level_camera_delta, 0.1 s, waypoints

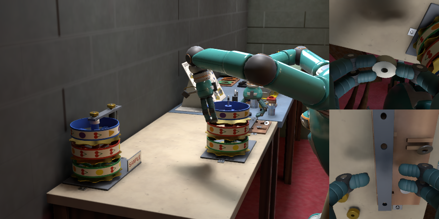R 413 547 2025, 0 100 0, 95 0 -32, 37, tips 0 -28 130, 12 27 131, -12 26 131. L 168 416 1487, 26 96 -13, 19 8 98, 23, tips 0 22 130, 12 -18 131, -12 -17 131. Base. Camera 597, 0 24 97, 100 1 0

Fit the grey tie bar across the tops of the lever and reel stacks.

R500500500500500500499t500501500i500500500m500500500 L501476515500483500486t500482490i500515492m500515492 B500500500
